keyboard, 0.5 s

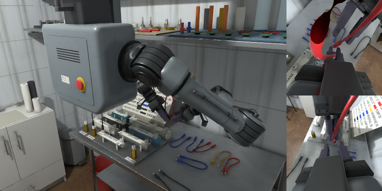R 151 522 1063, -62 56 55, 45 -32 83, 36. L 107 542 1093, 57 80 -17, -28 0 -96, 13. Base. Camera 1615, -1 35 94, 100 3 0

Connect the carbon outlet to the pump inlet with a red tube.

R> a7 f7 w7 q1 x36 L> x13
